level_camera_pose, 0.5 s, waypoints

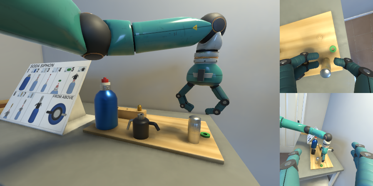R 365 -162 130, -75 7 66, 61 -33 72, 126, tips 0 -75 146, 12 74 147, -12 74 147. L 183 111 340, 0 100 9, 79 5 -61, 33, tips 0 26 129, 12 -25 130, -12 -24 130. Base. Head 23 8. Camera 197, 0 15 99, 100 0 0
R591459283425507566561467572126t500500500i500500500m500500500 L546528335500600509579505439033t500500500i500500500m500500500 B500500500 E500500

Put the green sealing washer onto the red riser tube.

L551537334499600501579501438033t500500501m500500499 E499500
